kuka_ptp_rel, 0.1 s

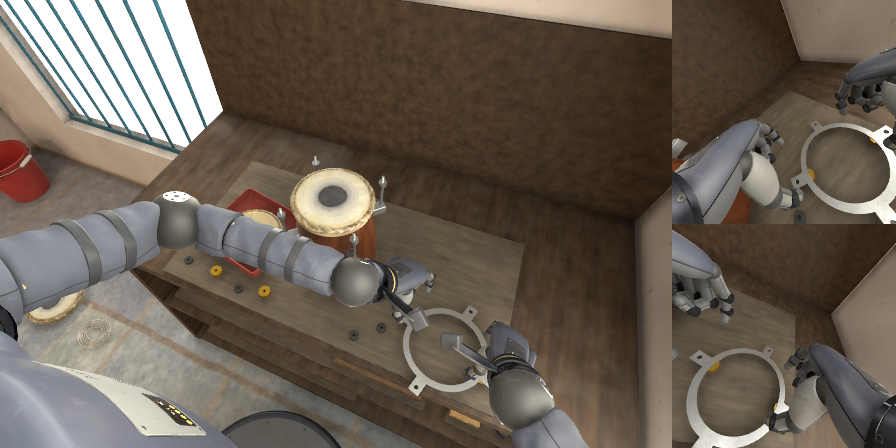R joints -2 71 -30 121 24 -47 73, 437 -329 96, 6 18 -98, 98 -21 2, 47, tips 14 5 124, 15 89 124, 6 43 74, -10 40 66, -22 39 59. L joints 59 0 -91 87 22 -66 81, 474 -192 117, 0 -20 -98, -94 32 -7, 47, tips 14 -4 124, 15 -89 124, 6 -44 74, -10 -40 66, -22 -39 59. Torso joints 750. Base. Camera 143 -209 789, 53 29 -80, 43 -90 -4

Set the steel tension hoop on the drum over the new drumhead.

R: PTP_REL {A1 -1.50, A2 0.05, A3 0.25, A4 -1.00, A5 -1.33, A6 0.91, A7 1.59}
R: GRIP(46.4)
L: PTP_REL {A1 -1.05, A2 -0.46, A3 -0.45, A4 -2.48, A5 0.03, A6 2.02, A7 0.02}
L: GRIP(46.7)
SET_torso({t1 1.1})
